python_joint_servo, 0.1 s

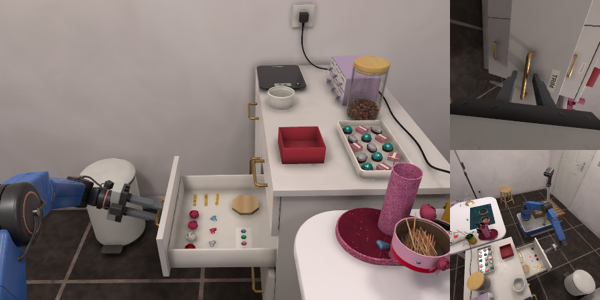R joints -99 55 74 -69 85 40, 383 820 518, 94 -1 -34, 34 0 94, 40. Camera 631 -85 1362, -3 83 -55, 100 1 -3
arm.servo_j([-1.731, 0.965, 1.292, -1.198, 1.477, 0.695])
arm.gripper.move(0.040)

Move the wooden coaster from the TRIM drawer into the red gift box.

arm.servo_j([-1.746, 0.965, 1.273, -1.177, 1.498, 0.694])
